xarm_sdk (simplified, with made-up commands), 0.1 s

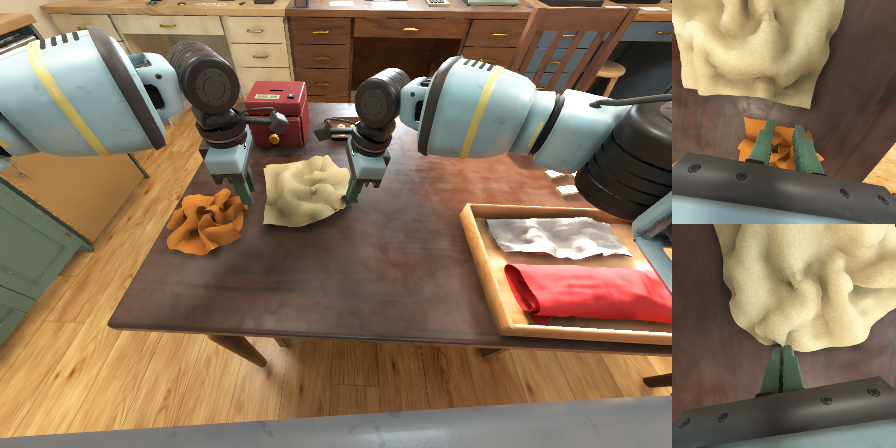R 606 -59 35, 0 18 -98, 100 8 2, 2. L 583 150 74, 0 0 -100, -100 -3 0, 25. Base. Head -3 52. Camera 224 -4 423, 61 -3 -79, -5 -100 0
right.set_servo_cartesian([606.3, -58.6, 35.4, 179.0, -10.5, 94.6])
right.set_gripper_position(15)
left.set_servo_cartesian([583.1, 150.3, 74.3, 179.9, 0.2, -88.5])
left.set_gripper_position(195)
base.move(0.0, 0.0, 0.0)
head.move(-3.0, 52.0)

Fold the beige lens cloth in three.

right.set_servo_cartesian([606.5, -58.3, 35.4, 179.0, -10.5, 94.6])
right.set_gripper_position(0)
left.set_servo_cartesian([574.3, 134.8, 62.3, 179.9, 0.2, -87.0])
base.move(0.0, 0.1, 0.0)
